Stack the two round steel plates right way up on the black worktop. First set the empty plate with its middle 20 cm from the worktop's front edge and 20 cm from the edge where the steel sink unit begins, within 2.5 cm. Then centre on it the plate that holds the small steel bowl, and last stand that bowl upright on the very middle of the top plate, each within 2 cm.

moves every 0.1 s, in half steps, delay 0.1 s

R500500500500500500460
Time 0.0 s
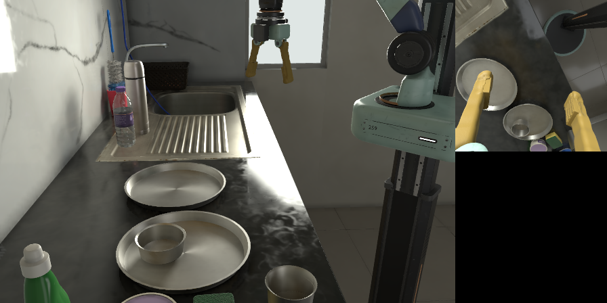C522 R523549494500600500573500431100e566480469

R498506498500498502460
R494516494502496504460
R487532487504490506500
R477552481506482510460
R469570475507476514461
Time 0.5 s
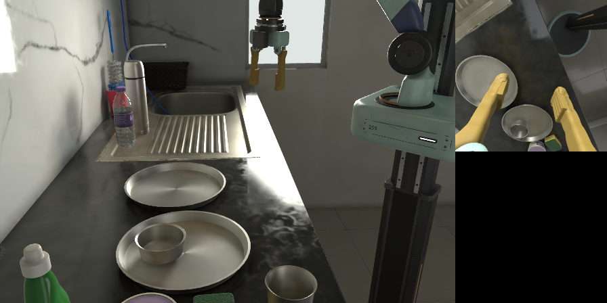C522 R519558491494600503579507439060e565480468

R465582468509474516500
R466588464509472518500
R466590462509472520500
R466590460509472520500
R466590458509470520500
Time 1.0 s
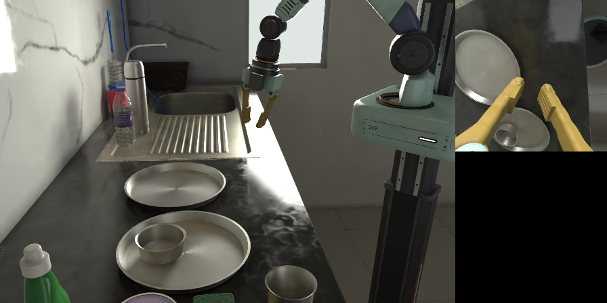C522 R511579483479597508588523459022e557485467

R466590460509472518500
R464592466509476518500
R459586474505480514500
R457578484504488510500
R462562492502494506500
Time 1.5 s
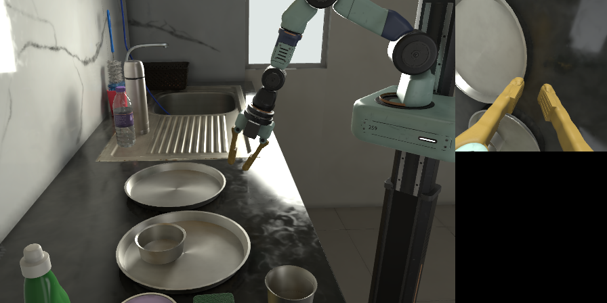C522 R501602476465593508591536479022e543502466

R472540499
R484520499
hold
hold
R500500502
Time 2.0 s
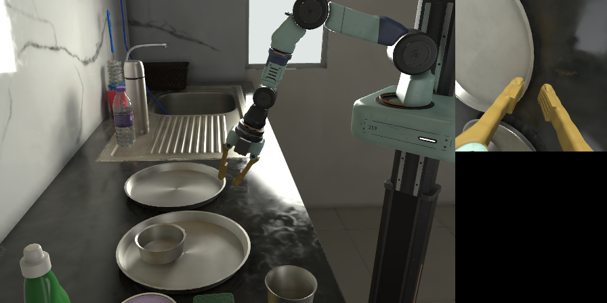C522 R497608475464593508590537480022e540508466

R494510504
R490520504
R486526505
R484528505500500500491
R484528505
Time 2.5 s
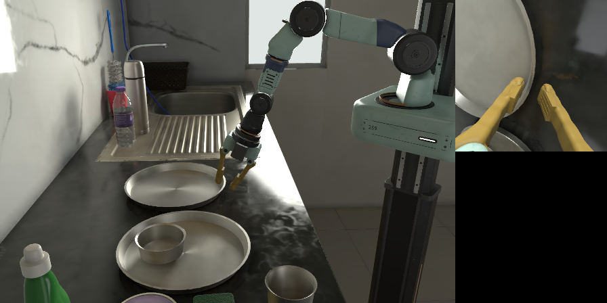C522 R494613477464593508591537479022e539513467

R486526503
R488524503
R490520502
R492510502
R492510502500500500487
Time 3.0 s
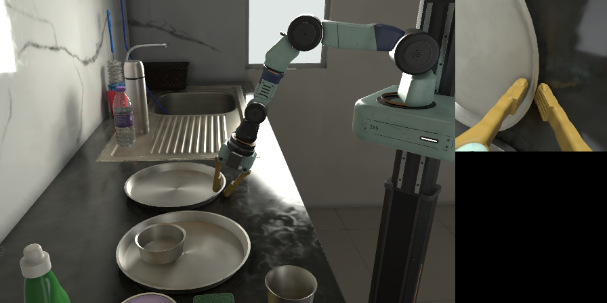C522 R492617477463593508590538479010e538519467

hold
hold
hold
hold
hold
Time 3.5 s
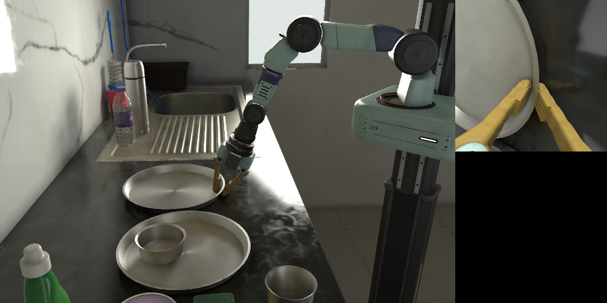C522 R491618477463593508590538479003e538519467

R500506498502498506500
R500504498503498512500
R498500500505500520500
R498496500507500526500
R498490500507500530500
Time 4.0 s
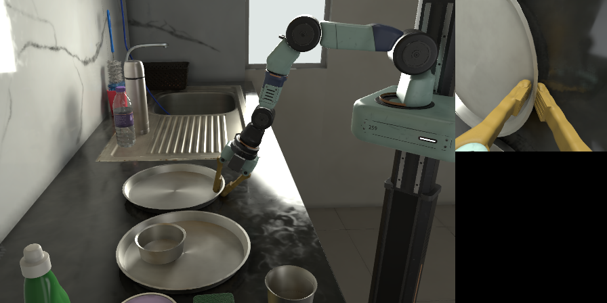C522 R491617477448585512582553481004e538519467

R500484500506500532500
R500470500507500528500
R500460500505500522500
R500462500503500514500
R500474500502500510500
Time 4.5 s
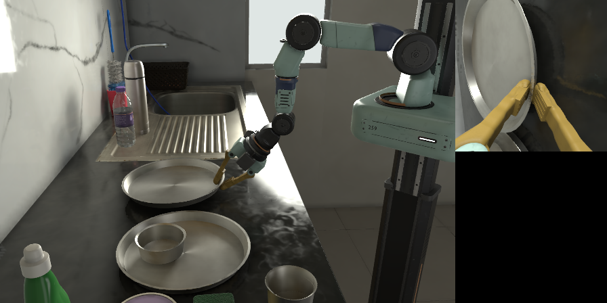C522 R491610477434573515571568483005e538517467

R498486500502500506500
hold
R500498500
hold
R502498502500498504500
R510498504
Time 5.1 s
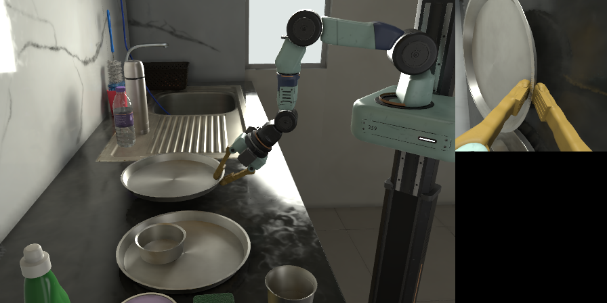C522 R491609477432572515570570484005e538516467

R522498511502496502500
R539498520502492502500
R559500527500488502500
R581500532500486502500
R593500530500484502500
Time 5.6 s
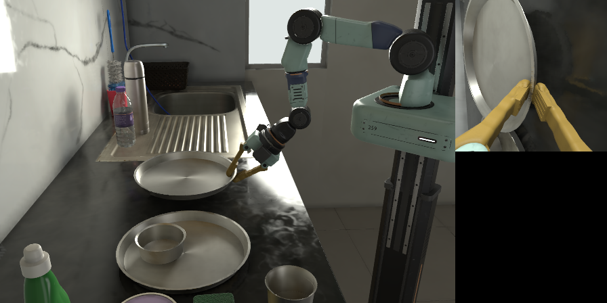C522 R506609484430571508571570492005e542516479

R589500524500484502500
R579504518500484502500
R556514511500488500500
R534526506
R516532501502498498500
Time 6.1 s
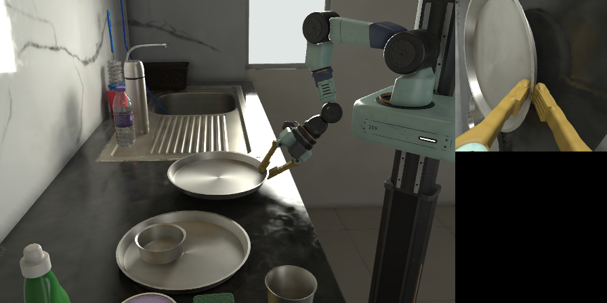C522 R521612487430571501571570499005e554520496

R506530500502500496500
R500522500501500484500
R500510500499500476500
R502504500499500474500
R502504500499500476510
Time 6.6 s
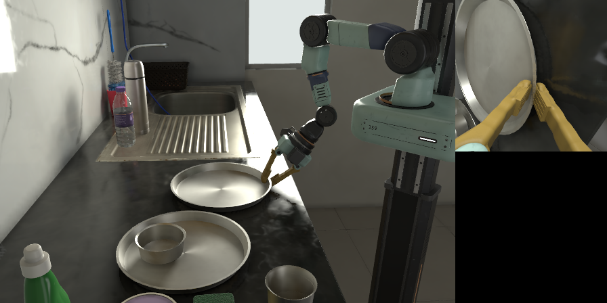C522 R522617487442581501581558499003e551518492

R500504500499500486508
R500504500500500496500
hold
hold
R500502500
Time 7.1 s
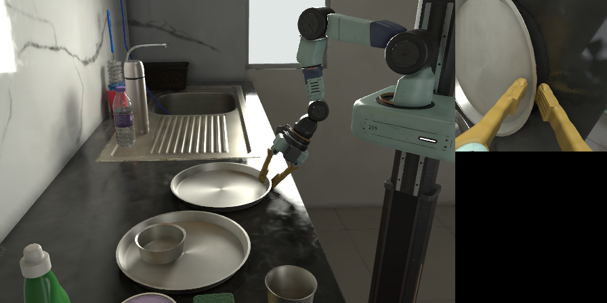C522 R522617487447585501585553499014e550516490

hold
hold
R504492500500500500508
R510480500
R518462499
R522454497
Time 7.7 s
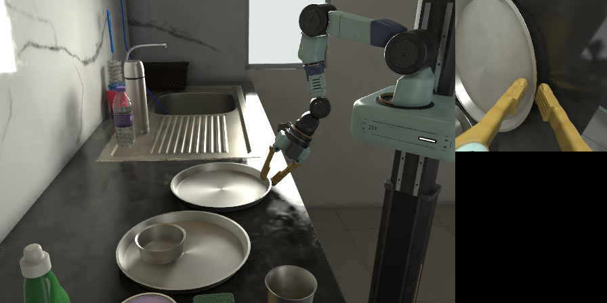C522 R524612487447585501585553499019e551512490

R511462488500496500500
R493476478500494498500
R474488459500492496500
R459496444500490494500
R451502428500486492500
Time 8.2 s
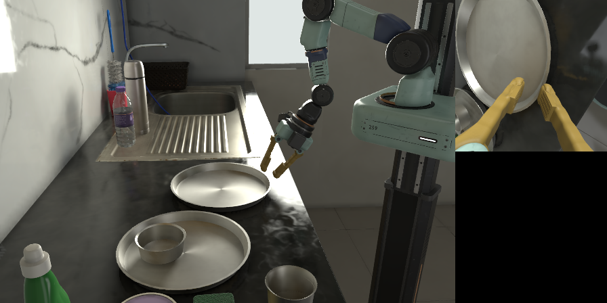C522 R521607479450586498586550504022e548505481

R452502414498484492500
R456500406498484494500
R463498402500484494500
R469500398500482494500
R475500397500482492500
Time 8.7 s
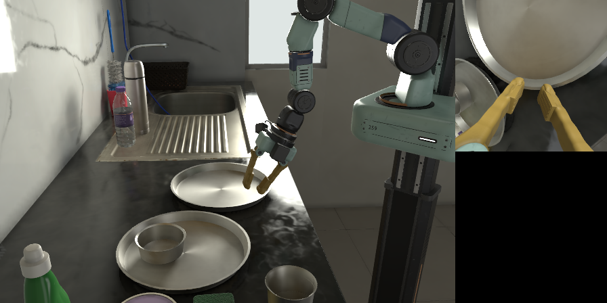C522 R509607452458590492588543519022e541503459

R483500397500484492500
R491500399500484494500
R498502410500486496500
R502502424500488496500
R502500448498492496500
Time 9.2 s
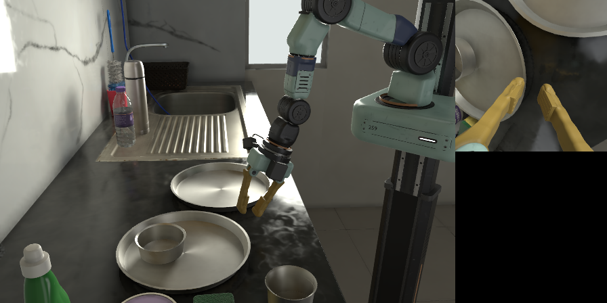C522 R508607428464592489588538530022e543504441

R502500468
R501500486
R502500496500498500500
hold
R500500500
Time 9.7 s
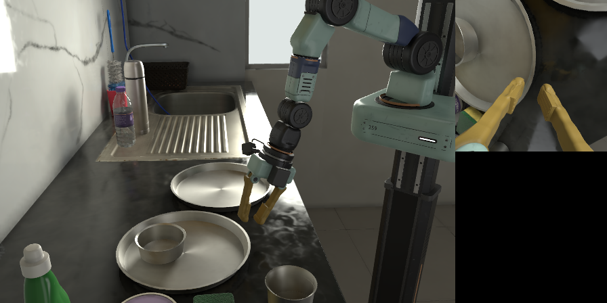C522 R508607426464593488587538531022e544504438

R498502500
R496510500
R492520498
R486526495
R484530495500500500491
R484530495
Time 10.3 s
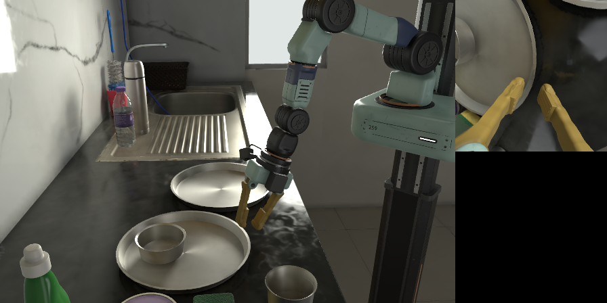C522 R505612425465593488587538531022e542509437

R486528495
R488522495
R490518496
R494510498
hold
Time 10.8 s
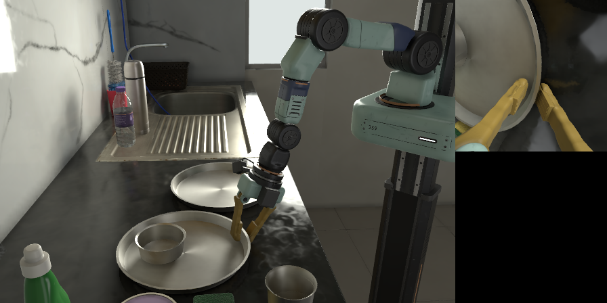C522 R503617424464593488587538531013e540515437

R498504500500500500488
hold
R498502500
hold
hold
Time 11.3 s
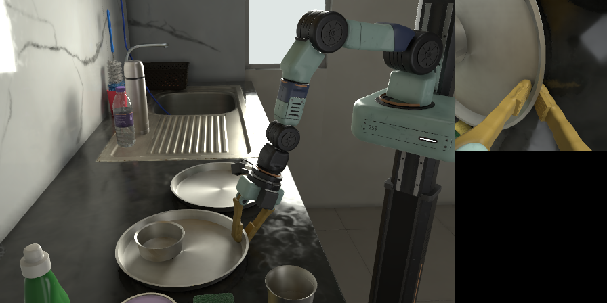C522 R502618424464593488587538532003e540515437

hold
R500500500496502506500
R500498500493502512500
R498496500491502520500
R498492500491502528500
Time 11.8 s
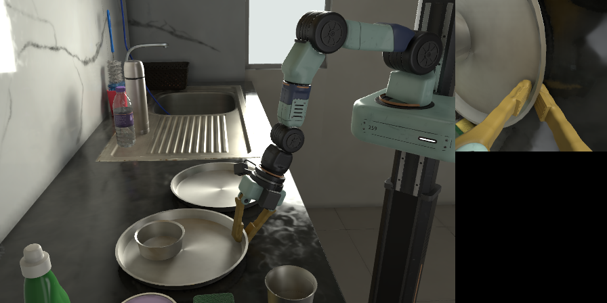C522 R502617424454587484583549529003e540516437

R500490500491500530500
R500488500489500529500
R498482500489500529500
R498474502491500528500
R498462502493500522500
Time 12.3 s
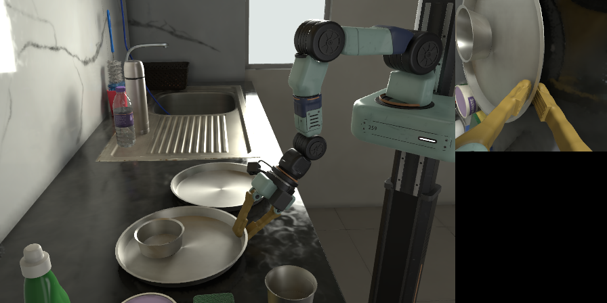C522 R502613424435572477568569524004e539520437

R498452500495500516500
R500456500497500512500
R500470500498500508500
R500486500
hold
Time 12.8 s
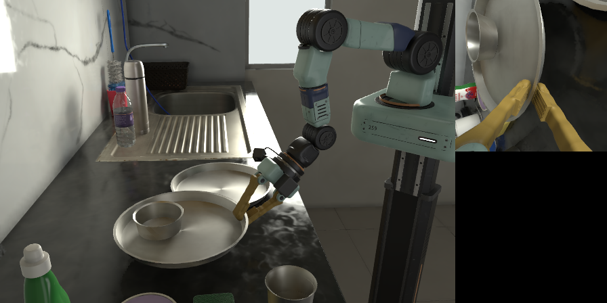C522 R502605424431568476564573522004e540514437

hold
R498498508500502506500
R499496520
R500498538498504504500
R501498556498506502500
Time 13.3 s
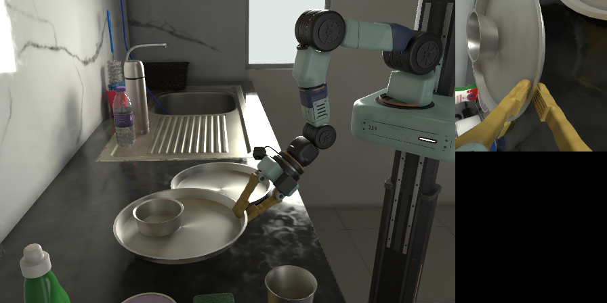C522 R502605429430567476564574521004e539515441

R504500578500510502500
R508498594500512504500
R517498603500514504500
R523498605500516504500
R531500604502516502500
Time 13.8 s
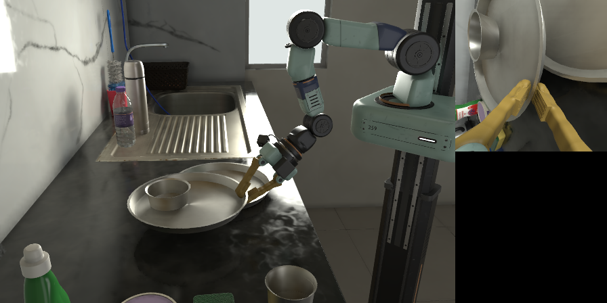C522 R506605455427566483565575513004e537516464

R537500600502516502500
R542500594500514502500
R546498588500514502500
R545498574502512502500
R537500556502510504500
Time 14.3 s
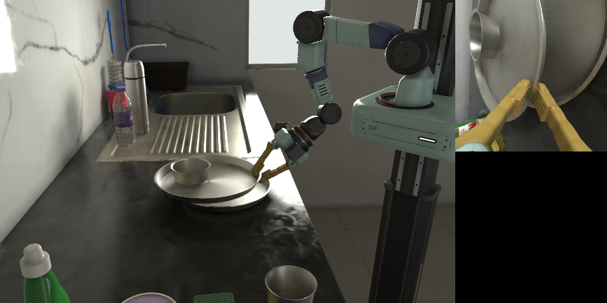C522 R517605477425566492565575506004e549517490

R528506537502508502500
R519510523
R510514510500502494500
R502514502500502490500
R500510500503500486500
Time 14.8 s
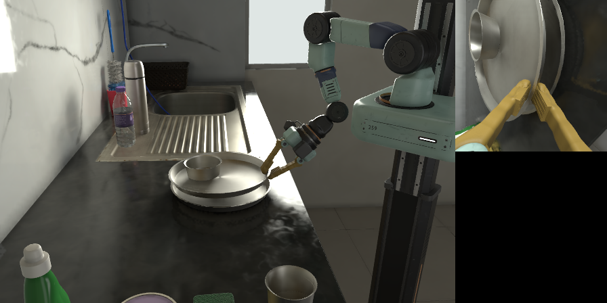C522 R520608481429570495570571504004e553518494

R500508500503500486524
R500504500500500490500
hold
hold
hold
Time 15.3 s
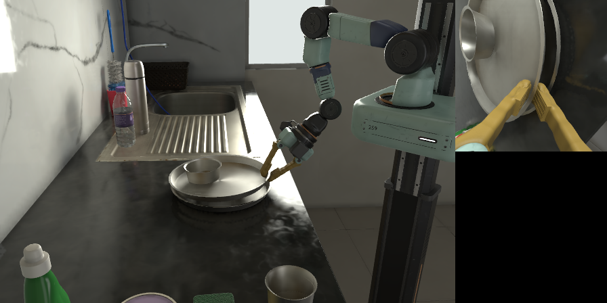C522 R520609481434575495575566505010e552515492

hold
hold
hold
hold
hold
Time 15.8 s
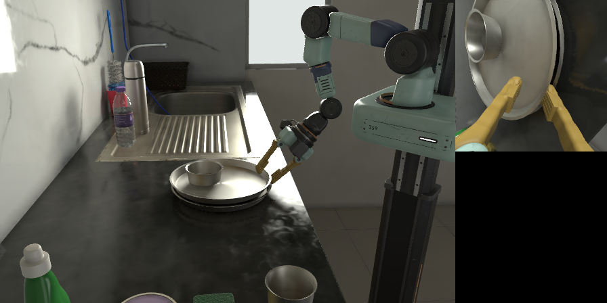C522 R520608481433574495574567505029e552515492

R506498500500506494496
R510488500500512490500
R514470503499518486500
R518458503499524482500
R512458503499528482500
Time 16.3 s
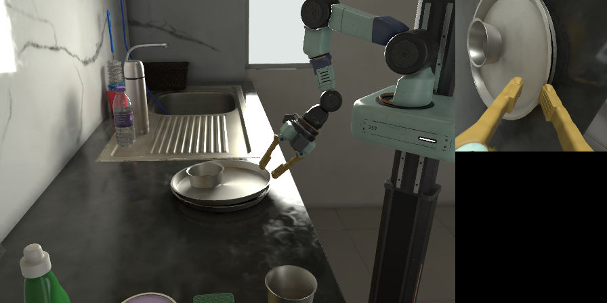C522 R524602482442581504581558493025e551506486

R498466502499530484500
R470480507498532490500
R444492507498530494500
R430500507496522490500
R428502505495512484500
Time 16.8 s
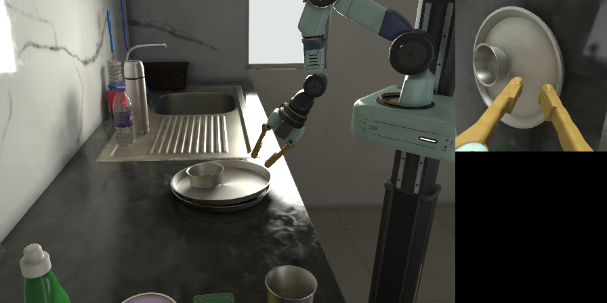C522 R512599483454587515583549472025e548497472

R432502503493504476500
R436500501491496470500
R438500497490494467500
R442500497489494469500
R456500498493496476500
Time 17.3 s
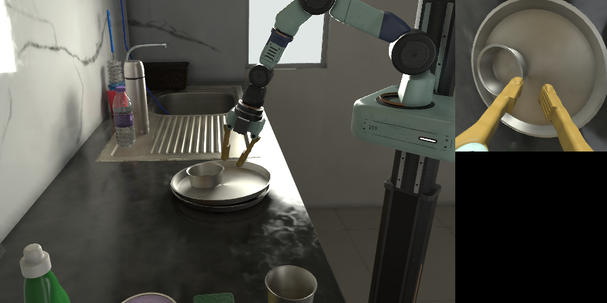C522 R497599483476597507593525471025e543504469

R470500499495496486500
R486500499496498494500
R496498500
hold
hold
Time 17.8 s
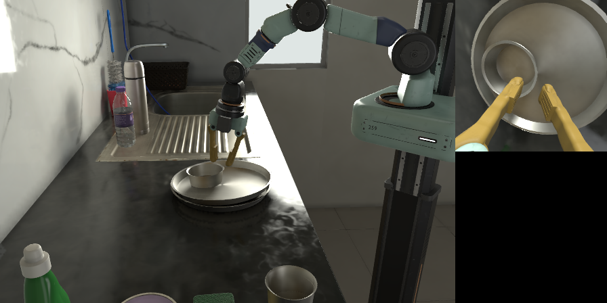C522 R493599483483599504595517472025e541509469

R500514500
R500528500
R500536500
R498538500
R496536500
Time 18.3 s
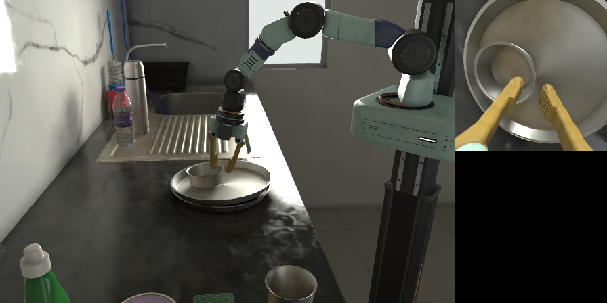C522 R493606483483599504595517472025e539514470

R498530500
R500516500
R500506500
hold
R500500500502500500476
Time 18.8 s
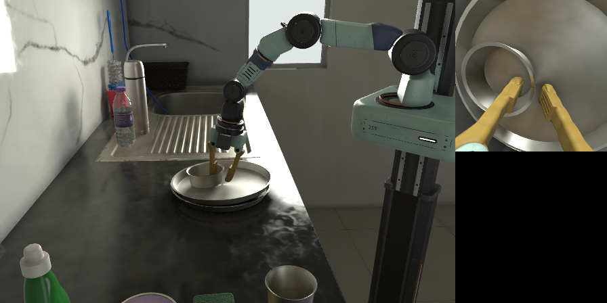C522 R492610483483598504594517472025e539518470

hold
hold
hold
hold
hold
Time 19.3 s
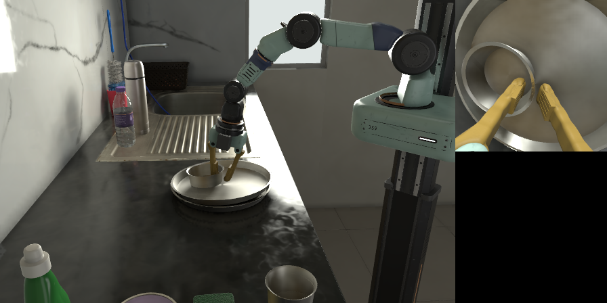C522 R492610483483598505595518472003e539518470

hold
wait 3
R500490500
R500482500
R504474498
R510472496
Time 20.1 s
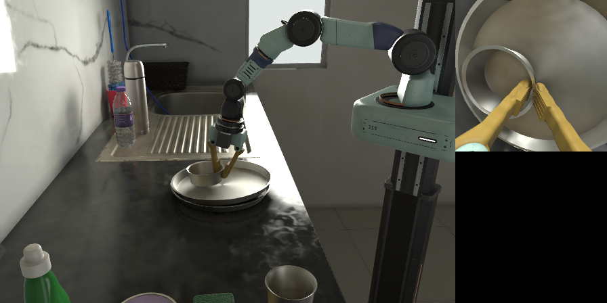C522 R493608483483598505595518472002e539515469

R514480495
R514492495
R510498496
hold
hold
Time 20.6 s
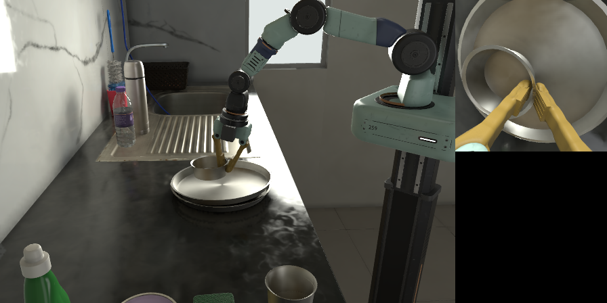C522 R495604482483598505595517472002e540510469

hold
R512502497498498500500
R524504493498498498500
R535512490
R537518490500500498500
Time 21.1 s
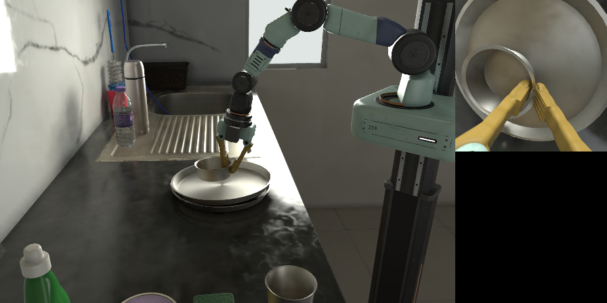C522 R500605481484599504595517473002e541508469

R526522491
R510520496500500498518
R502512500
hold
R500500500
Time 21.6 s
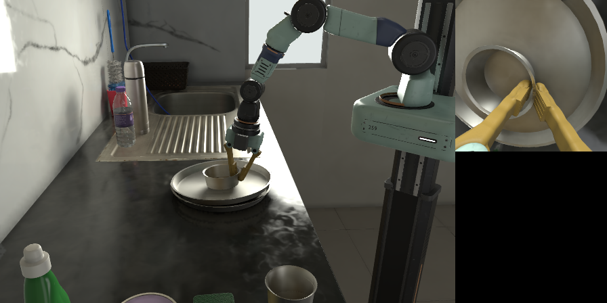C522 R503609480485599504595515473005e540510469

hold
hold
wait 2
R500490500
R502476500
R506456498
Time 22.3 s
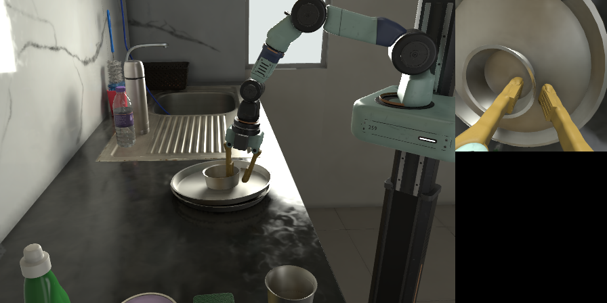C522 R503607480485599504595516473024e541508469

R512442497
R530440491
R549444486500500500540
R565444481500500502540
R573446479500500502540
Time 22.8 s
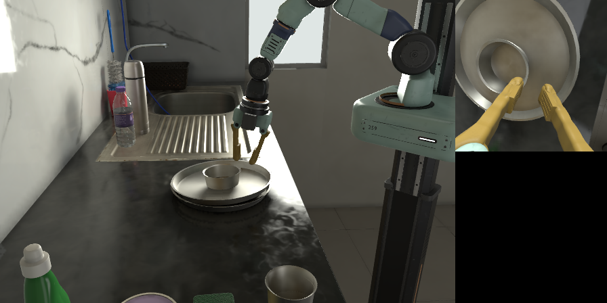C522 R513592477484599505595517473024e550492466

R571450479500500500540
R563458483500500498540
R545472488500500498540
R526484493500500498540
R512492497498500498536
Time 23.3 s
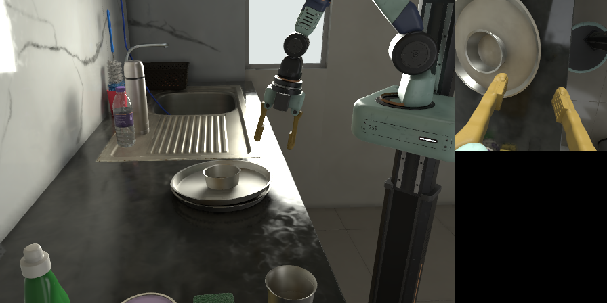C522 R526582473483598505595518473064e562481463

R504498498
hold
hold
hold
hold
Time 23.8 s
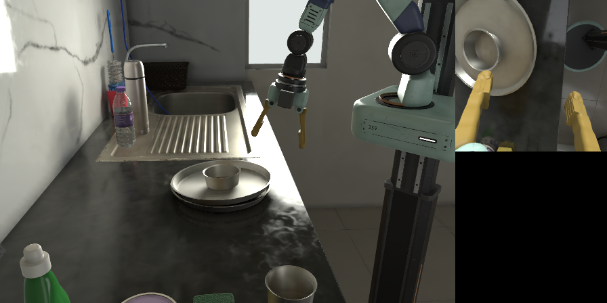C522 R527582473483599504595517473100e563481463

hold
hold
hold
hold
hold
